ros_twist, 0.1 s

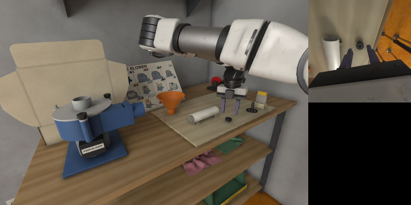R 557 -231 57, 0 1 -100, -92 -38 0, 42. Base. Camera 186 326 362, 84 -40 -36, -46 -88 -9

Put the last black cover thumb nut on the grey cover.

twist: {linear: {x: -0.004, y: -0.003, z: -0.020}, angular: {x: 0.00, y: 0.00, z: 0.00}}
gripper: {position: 0.042}
cmd_vel: {linear: {x: 0.000, y: 0.000}, angular: {z: 0.00}}
